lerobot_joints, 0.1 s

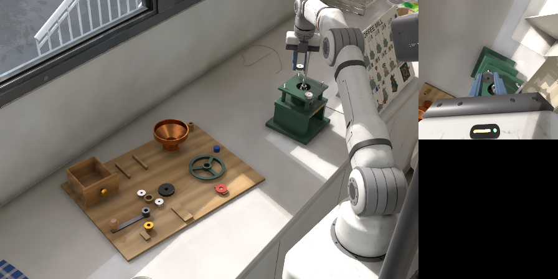R joints 41 61 45 0 76 -166, 610 -476 205, -3 1 -100, -81 -58 1, 25. Torso joints 536. Base. Camera -281 953 1233, 52 -57 -64, -73 -69 2
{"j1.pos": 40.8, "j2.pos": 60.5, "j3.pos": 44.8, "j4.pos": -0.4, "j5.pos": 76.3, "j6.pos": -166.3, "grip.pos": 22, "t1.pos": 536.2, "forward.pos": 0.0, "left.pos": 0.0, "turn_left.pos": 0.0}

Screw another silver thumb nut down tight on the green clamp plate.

{"j1.pos": 40.8, "j2.pos": 60.4, "j3.pos": 45.1, "j4.pos": -0.3, "j5.pos": 76.1, "j6.pos": -166.3, "grip.pos": 2, "t1.pos": 536.2, "forward.pos": -0.2, "left.pos": 0.0, "turn_left.pos": 0.0}
